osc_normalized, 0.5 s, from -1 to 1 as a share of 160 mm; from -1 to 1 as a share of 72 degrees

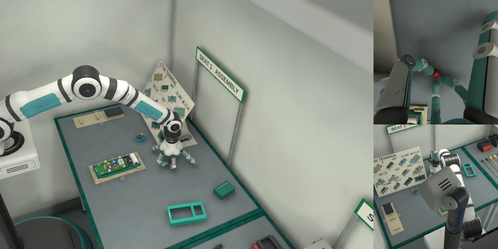R 710 -134 6, 0 0 -100, -76 -65 0, 25, tips 0 -20 133, 113 -37 129, 12 17 133, -12 16 132, -113 -36 130. Base. Camera 182 -1125 1182, 40 66 -64, 88 -46 7

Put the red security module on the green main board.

[-0.003, -0.002, -0.006, 0.000, 0.000, 0.000, 0.82, 0.000, 0.027, 0.000, 0.000, 0.000, 0.000, -0.016, -0.022, 0.000, 0.021, -0.026, 0.000, 0.000, 0.000, 0.000, 0.000, 0.000, 0.000]
